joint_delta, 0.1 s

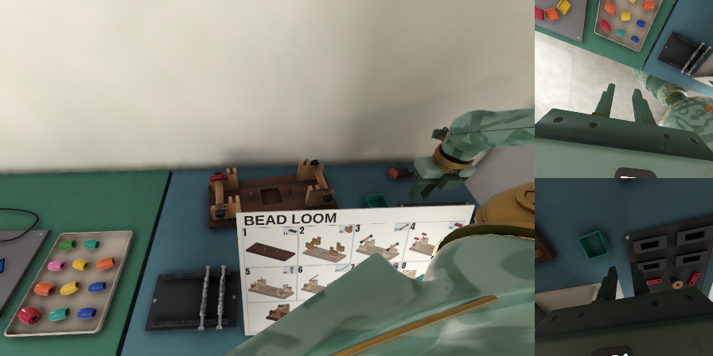R joints 52 108 -89 111 104 -57 45, 211 -564 109, 1 1 -100, -46 -89 -1, 24. L joints 102 71 -87 126 145 -124 78, 342 311 310, -7 0 -100, -35 -94 2, 32. Torso joints 424. Base. Head -31 50. Camera 105 -39 610, 55 -32 -77, -51 -86 0

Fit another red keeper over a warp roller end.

R492534433439549573413500 L499499500499499500500500 B500500500 E500500
